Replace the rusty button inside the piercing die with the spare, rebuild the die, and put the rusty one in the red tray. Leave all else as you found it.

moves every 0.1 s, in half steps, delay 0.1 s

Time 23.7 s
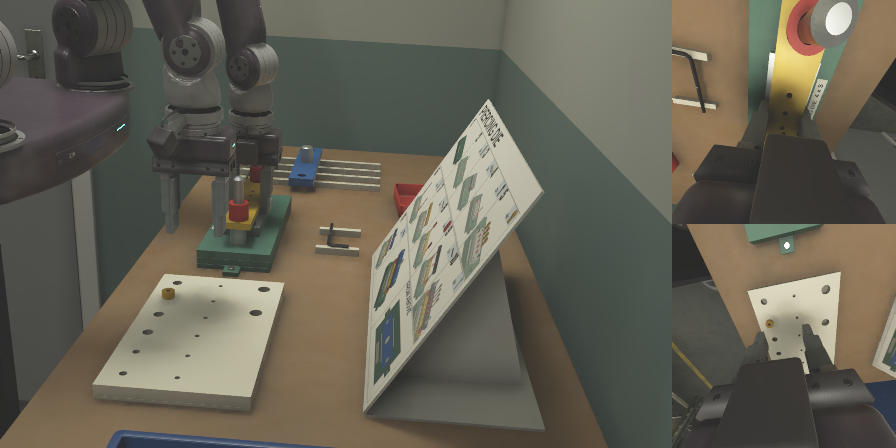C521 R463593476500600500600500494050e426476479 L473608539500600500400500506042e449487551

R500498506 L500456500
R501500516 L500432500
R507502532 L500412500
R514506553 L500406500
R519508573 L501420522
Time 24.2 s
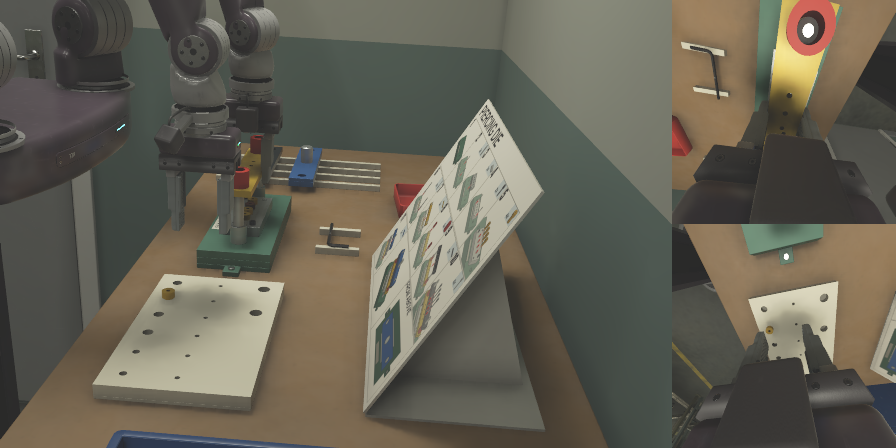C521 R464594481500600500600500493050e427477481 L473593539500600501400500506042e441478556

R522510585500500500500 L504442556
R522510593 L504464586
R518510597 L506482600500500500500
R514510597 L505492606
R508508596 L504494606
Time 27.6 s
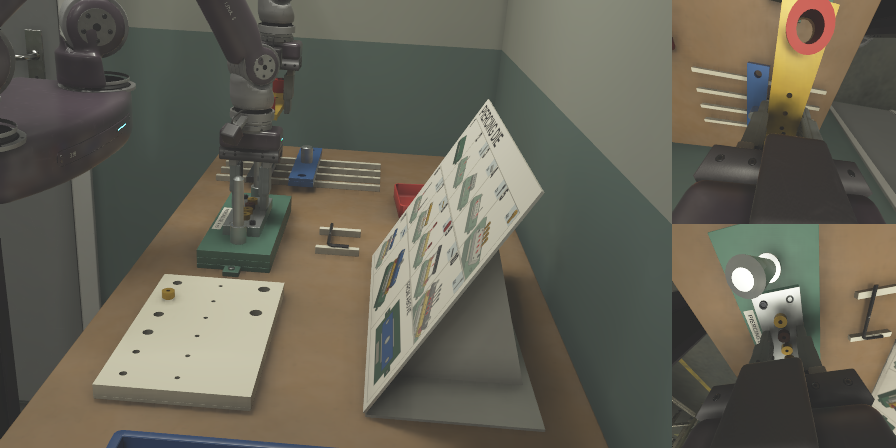C521 R473608542500600500600500494034e439495518 L477582607499600501400499506042e435472590

hold
R498498498502500500465
hold
hold
R498498498
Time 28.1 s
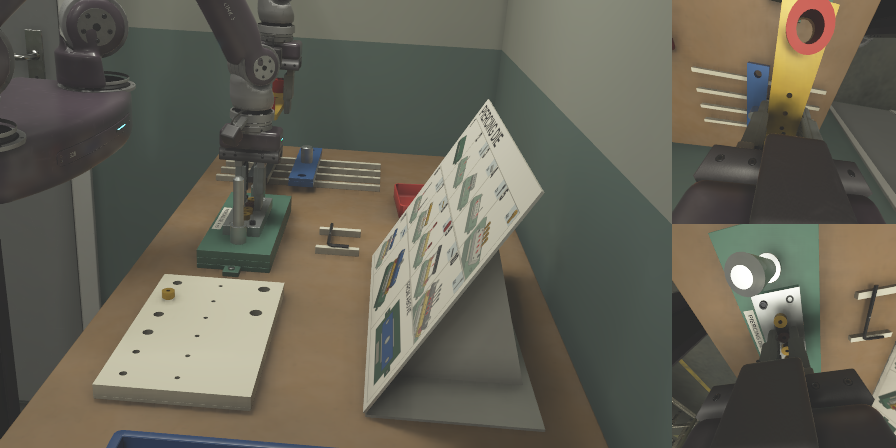C521 R473608542499600500600501493016e439495517 L477582607499600501400499506042e435473590

R498496498
R498490498
R498482498
R498470498
R494460494
R475460473
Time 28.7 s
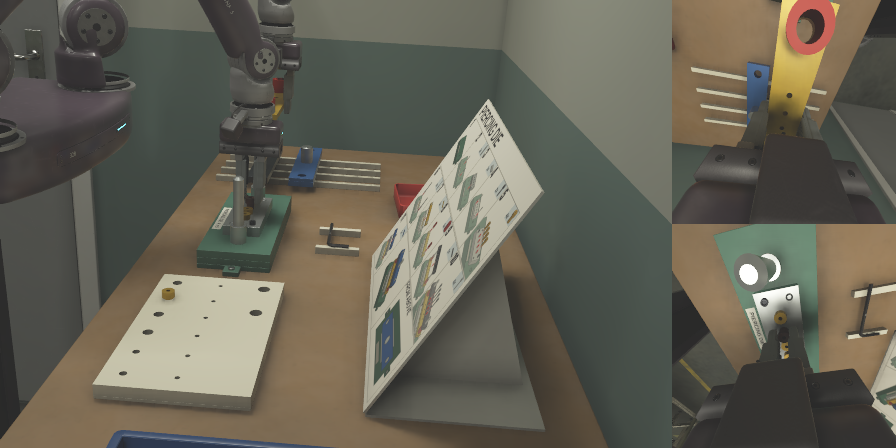C521 R473604542500600501600501494016e437493516 L477583607499600501400499506042e435473590

R456468450
R441482429
R438492415
R452498404498500500500
R470500397
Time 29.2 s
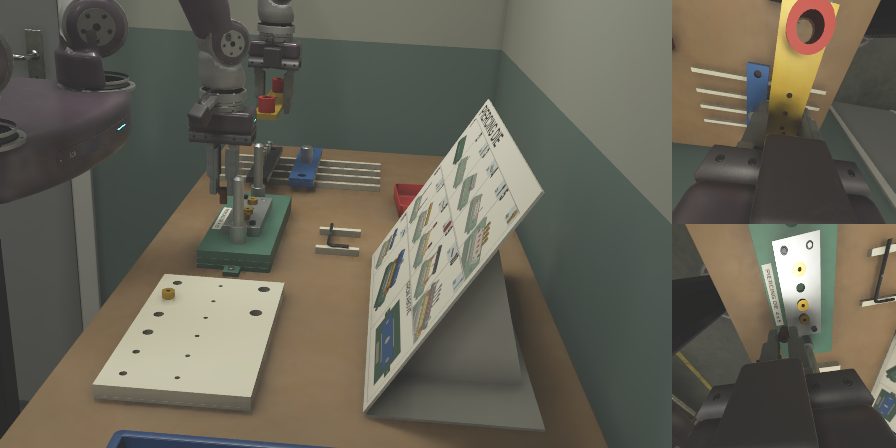C521 R462598528500600501600500494016e429482507 L477582607499600500400499506042e435473590

R489500391
R503498392
R511498392
R519502393
R522512395
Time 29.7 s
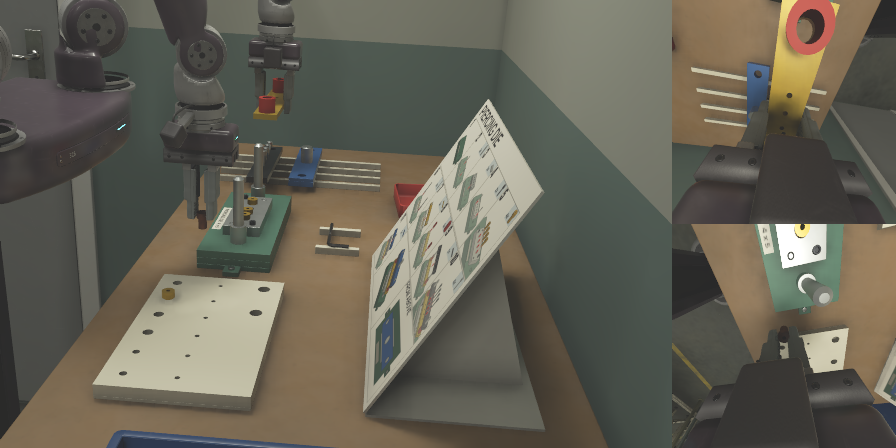C521 R461598500500600501600500494016e428479491 L477583607499600500400499507042e435473590

R522524403498500500500
R515544433
R510558464
R503548484
R498530494
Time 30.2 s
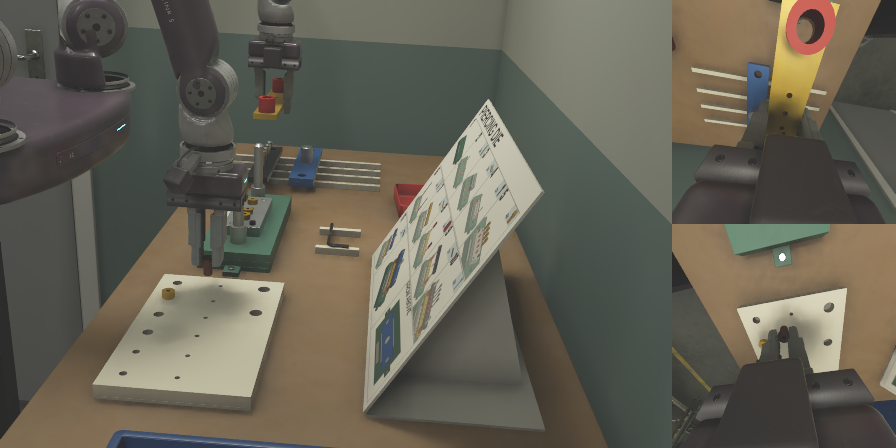C521 R466609479499600501600501494016e439488480 L477582607499600501400499506042e435473590

R496514498
hold
hold
hold
R498500500500500500514
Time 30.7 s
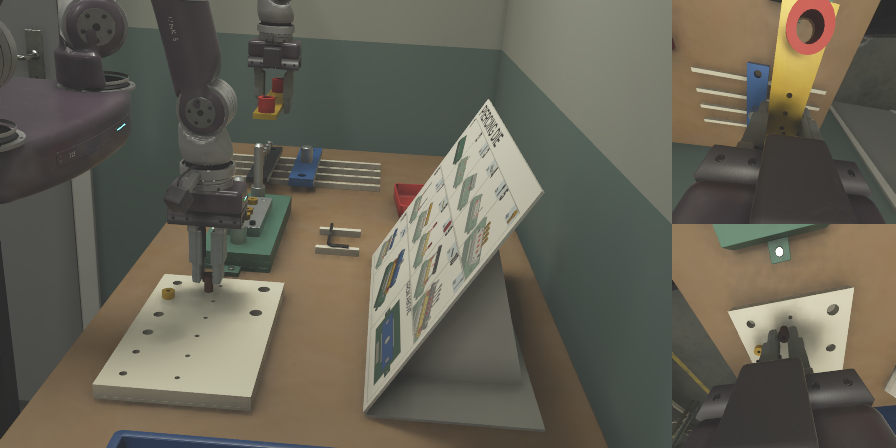C521 R466611478500600500600500494016e440489480 L477582607500600501400499506042e435473590

hold
hold
hold
R498496498
R498488498
R494482496
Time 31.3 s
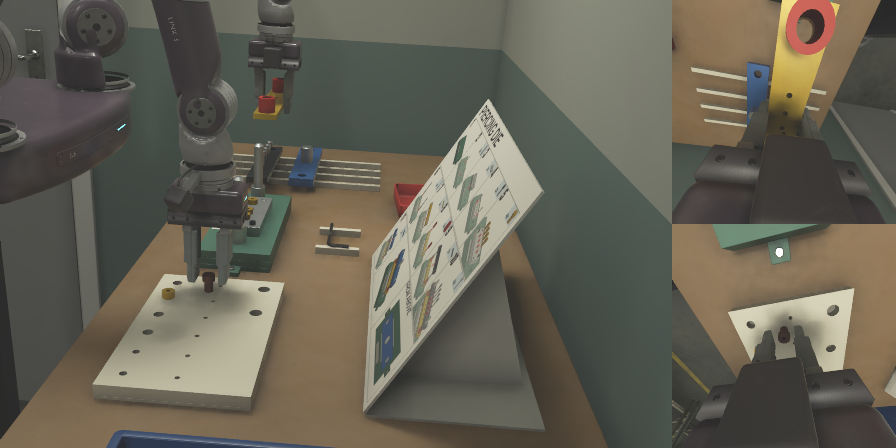C521 R466611479500600500600500494030e440489480 L477582607499600501400499506042e435473590

R476480489
R457482480
R449492476
R453504476
R467518483
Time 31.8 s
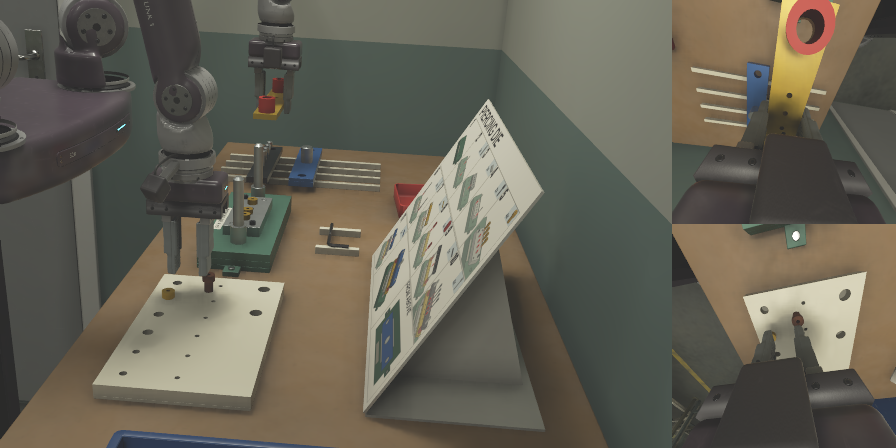C521 R459607475500600500600500494030e434485477 L477582607499600500400499506042e435473590

R478530489
R488532493
R494524498
R496512500
hold
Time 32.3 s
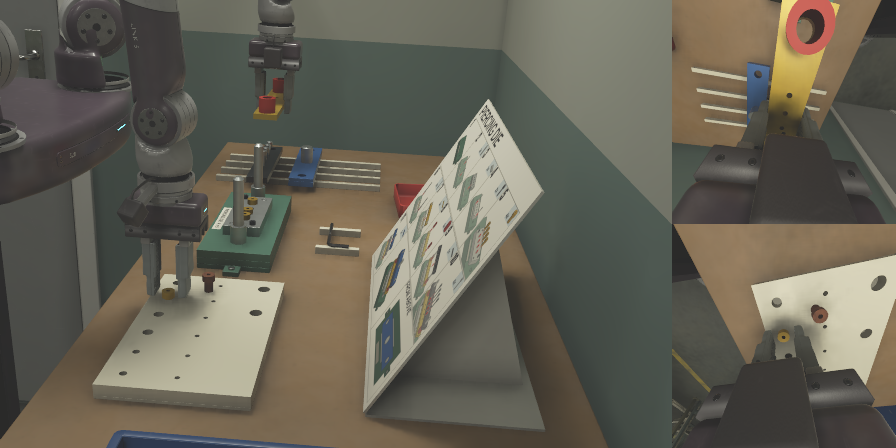C521 R454614472500600500600500494030e438489475 L477582607499600501400499507042e435473590

hold
hold
R498498498500500500470
hold
hold
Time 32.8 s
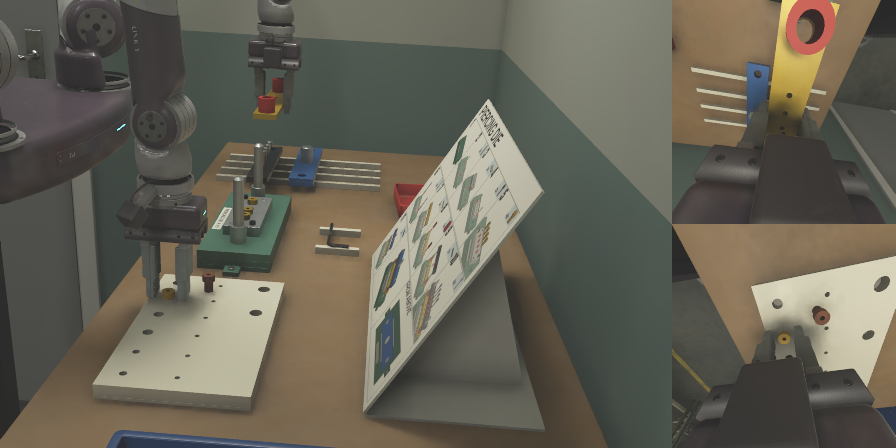C521 R454615472500600500600500494016e438489475 L477582607499600501400499506042e435473590

hold
R498496500
R498480500
R498462502
R499442518
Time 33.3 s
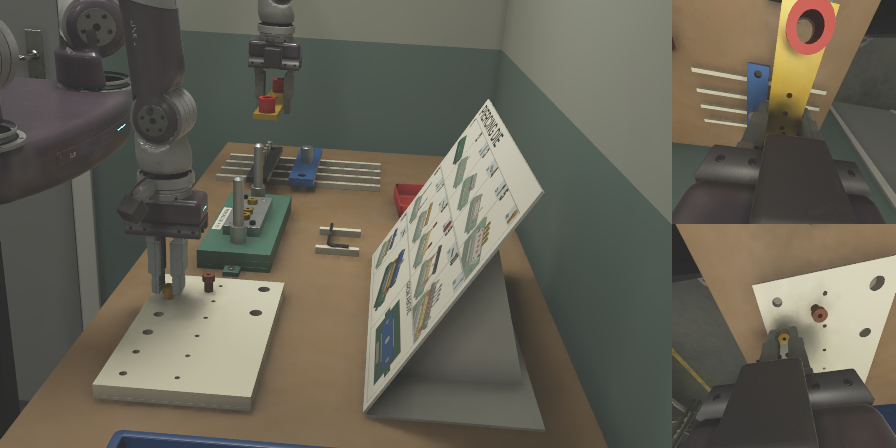C521 R454612473500600500600500494016e437488475 L477582607499600501400499506042e435473590

R502430540
R507446568
R508472590
R510490603 L500494498498500500500
R512498605502500500500
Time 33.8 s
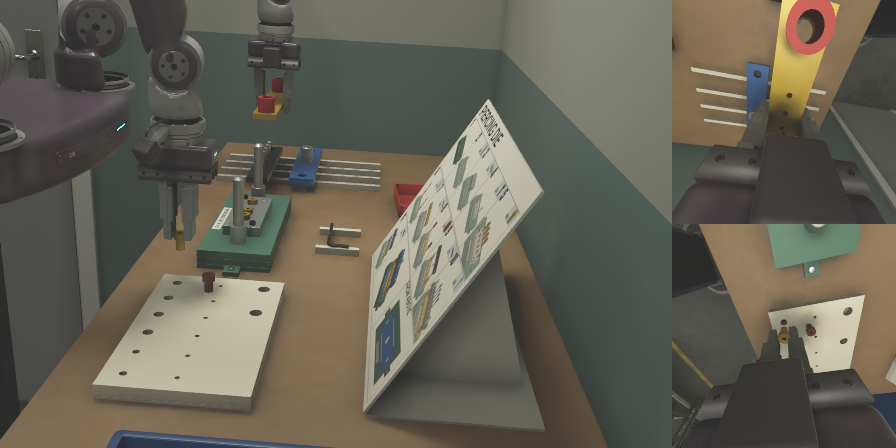C521 R456599492500600499600500494016e427479489 L477582607499600500400499507042e435473590

R512500605502500496500
R509498606502500492500
R511498607503500488500
R518500605503500484500
R532500599503500482500
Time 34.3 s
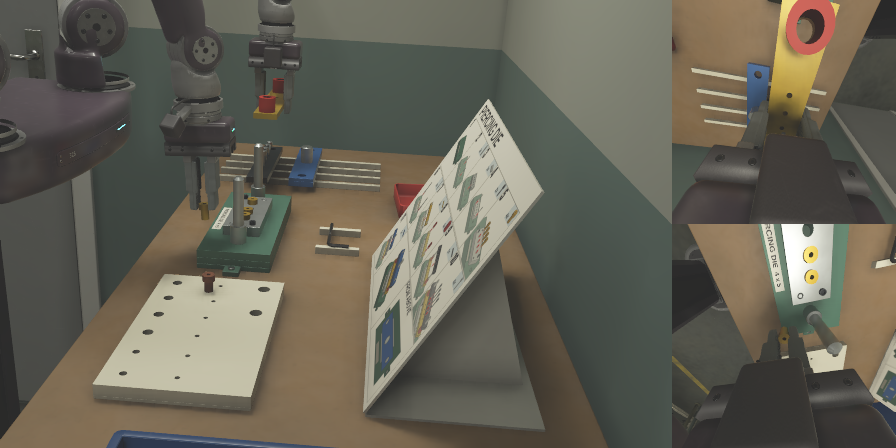C521 R460599521509600498599491494016e426481505 L477582607499600500400499506042e435473590

R546500592501500482500
R553502582501500484500
R551506570501500486500
R534514543502500490500
R515518519
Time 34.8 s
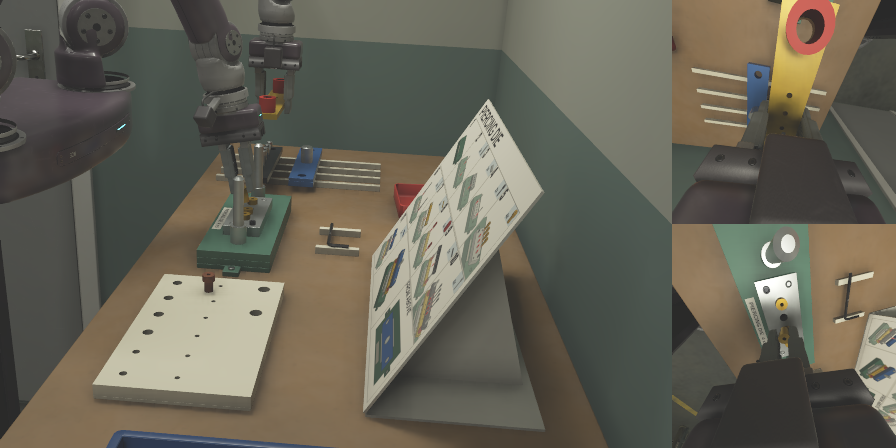C521 R472601542521598498598479494016e429489516 L478583607499600500400499506042e435473590

R502512504
R498504500500500498500
hold
hold
hold
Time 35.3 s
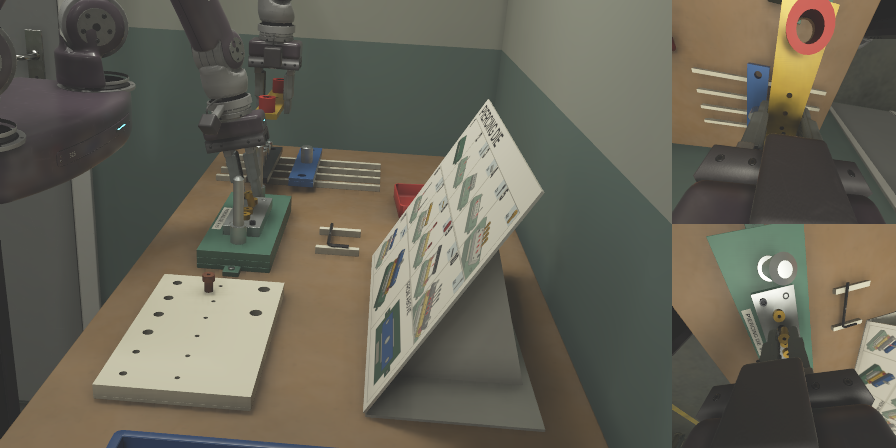C521 R473603543522598498597478494016e429490517 L477582607499600500400499506042e435473590

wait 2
R498500498502498500500
R498504500
R498506500
R496504500
R494502498
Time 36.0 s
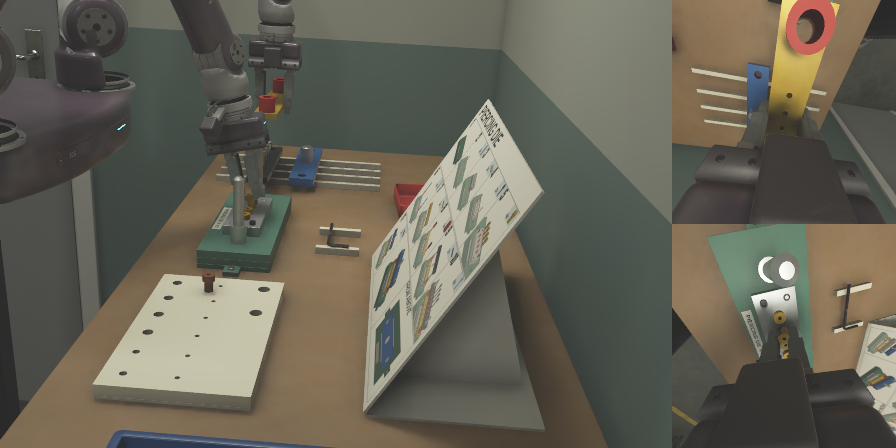C521 R473604543522598499597478494016e430491517 L477582607499600500400499506042e435473590

R494502498
R492502498
R492504498502500502500
R496504498501500512500
R500504498501500524500
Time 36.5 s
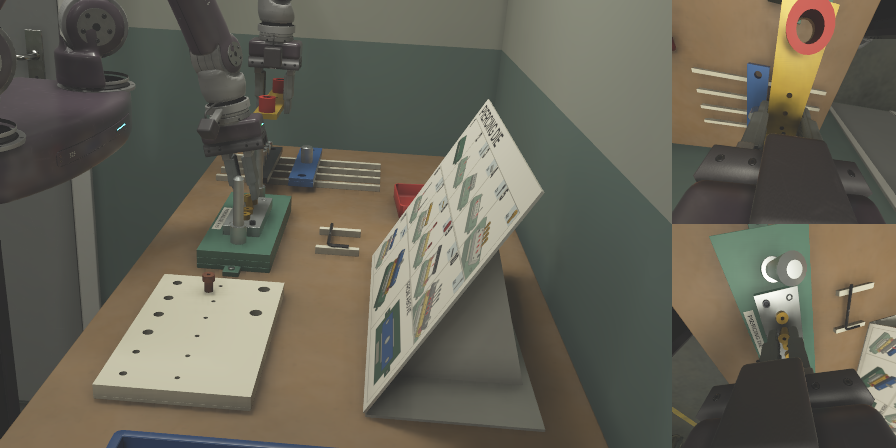C521 R472605543522598500597478494016e430491517 L477582607499600500400499506042e435473590

R502504498501500530500
R502504498503500526500
R500500498503500516500
hold
hold
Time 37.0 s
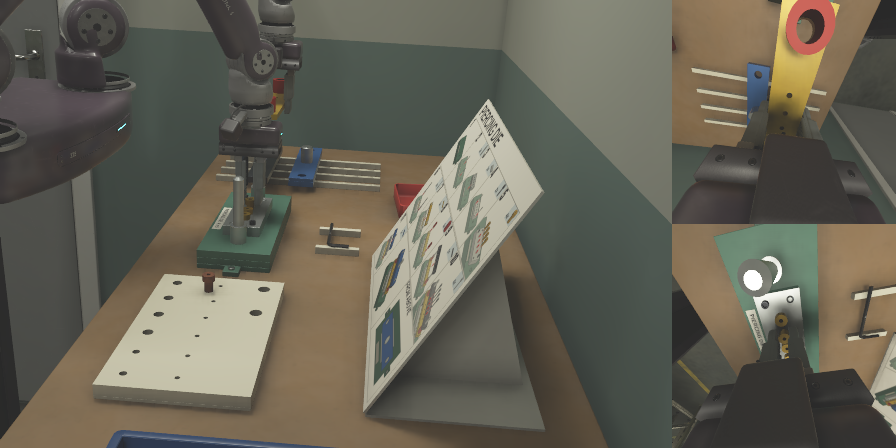C521 R473606543499600501600501494016e438494517 L477582607499600500400499506042e435473590

hold
R498504500
R498508500
R500508498
R498506498
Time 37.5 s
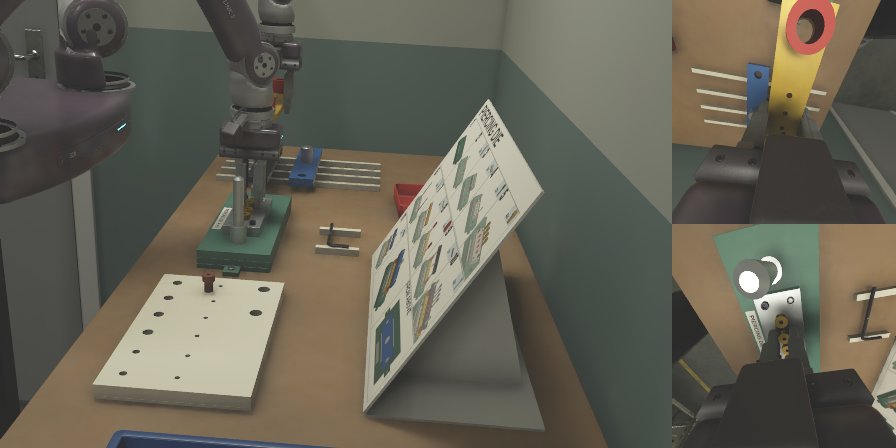C521 R473608543499600501600501494016e438495518 L477582607499600500400499506042e435473590

hold
R498500498500500500524
hold
hold
hold
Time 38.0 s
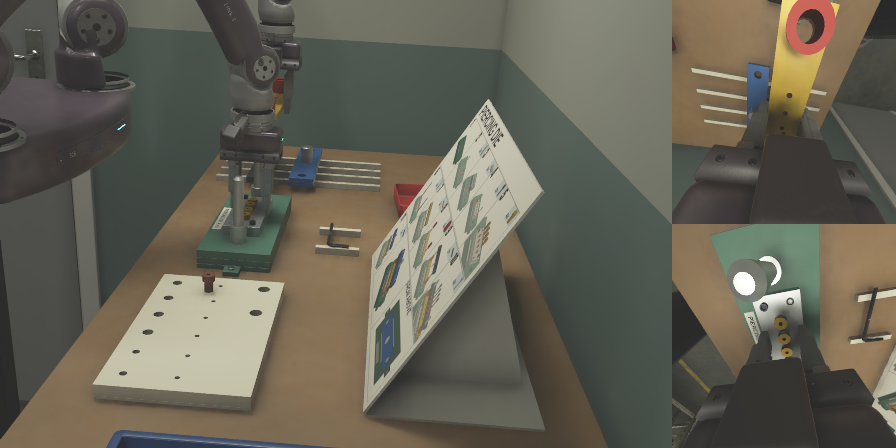C521 R473608543499600501600501494040e439496518 L477583607499600500400499506042e435473590

R498496498 L496492496
R496486498 L495492486
R496472494 L495494468
R495462474 L493494440
R494460448 L492492416
R491472420 L490492397
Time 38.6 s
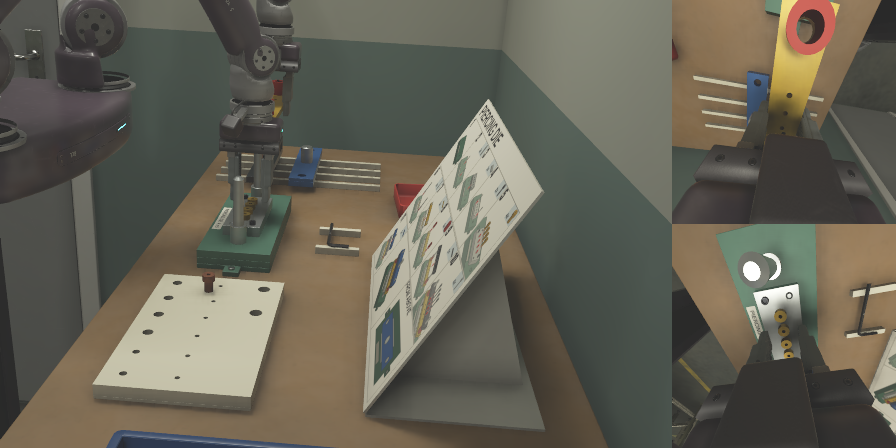C521 R473602539500600501600500494040e436490513 L477583598499600500400499506042e434471584

R490488401 L491492392
R491496394 L489492389
R491498394498500500500 L491492390
R489502393 L491494390
R485506393 L491494390500500500500
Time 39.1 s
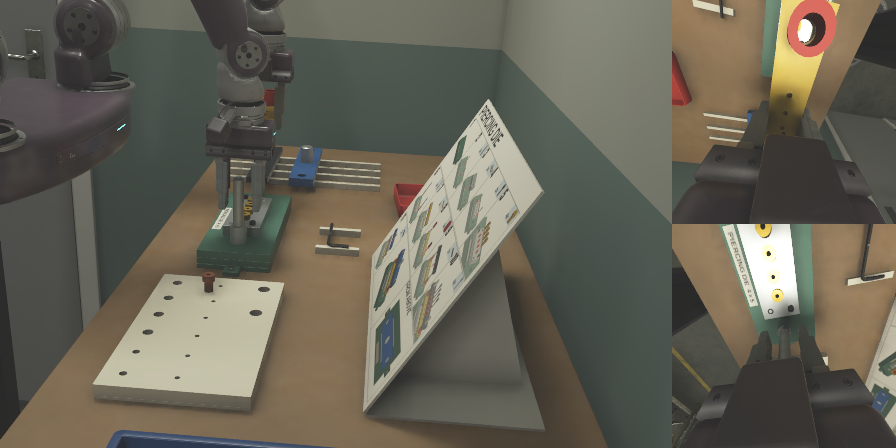C521 R472600515500600501600500494040e435485500 L475582572500600501400500506042e432470574

R482510395 L490494399
R480512397 L492494412
R480514405 L493496428
R481514417 L494500442
R486510441 L494510456
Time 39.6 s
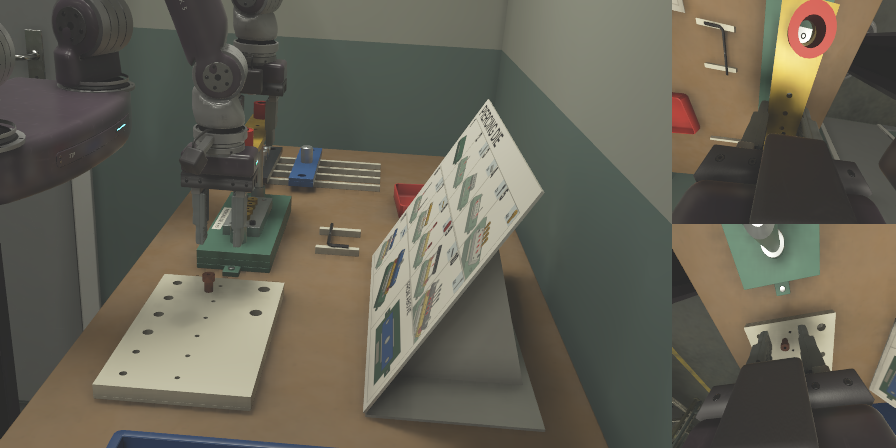C521 R468603487500600501600500494040e435484485 L473582546500600501400500506042e433472563

R492506464 L495522466
R495502484 L497526482
L498526496
L500522502
L498524502
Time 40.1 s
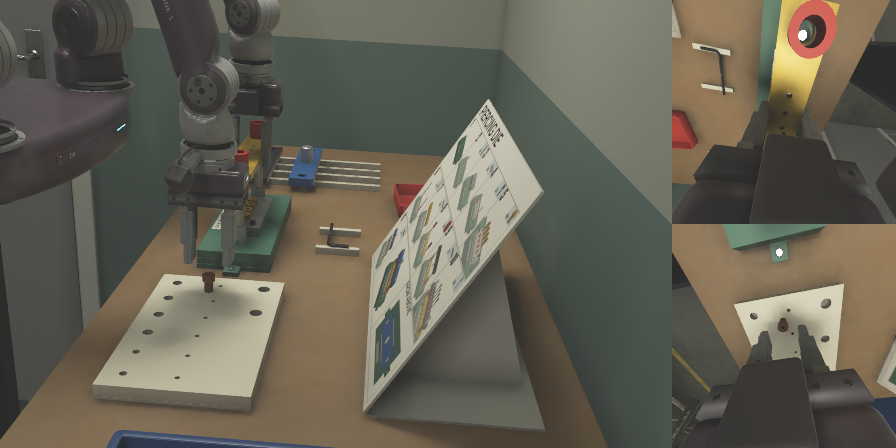C521 R466604478500600501600500494040e436484480 L473589538499600500400499506042e437476557

L498532502
L498542500
L498552500
L498552500
L498538502
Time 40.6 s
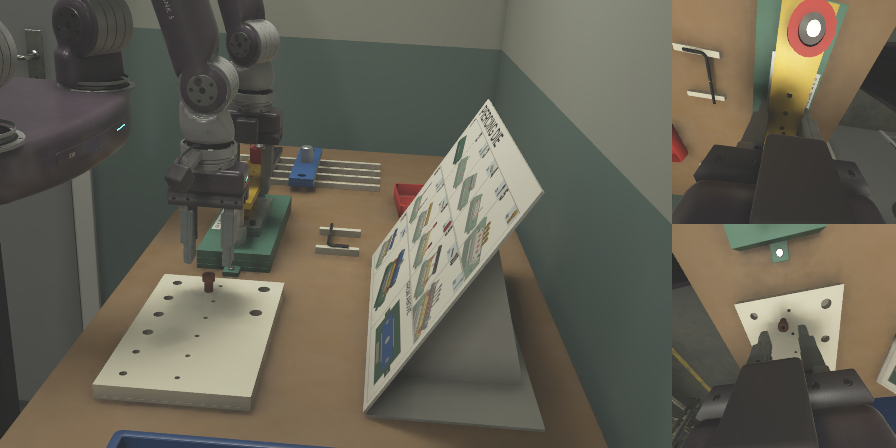C521 R466604478500600500600500494040e436484480 L473601538499600500400499506042e445483554

L496520502
R496498500
L498496500
hold
hold
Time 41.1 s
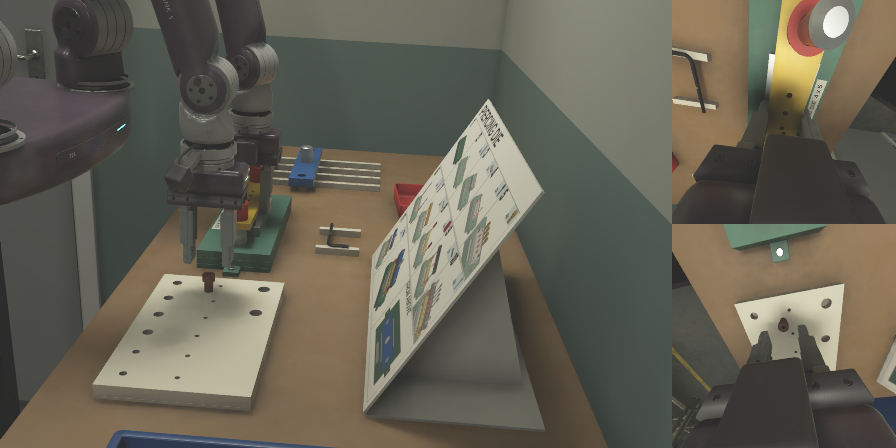C521 R466604478500600500600500494040e436484480 L473608538500600500400500506042e448487552

hold
hold
R498498502 L500494502
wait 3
R498500502 L498498500500500500516
hold
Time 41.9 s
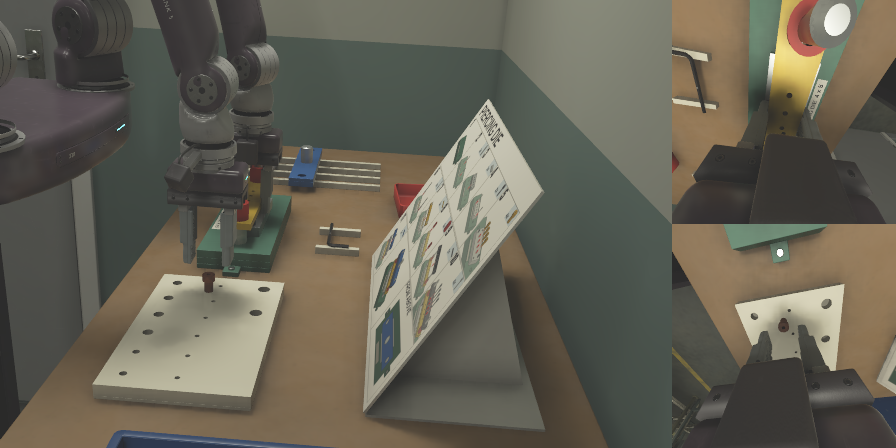C521 R466604478500600500600500494040e436484480 L473608539499600500400499506042e449487552

L498498502
R500498500
L498494502
L498482500
L498460502
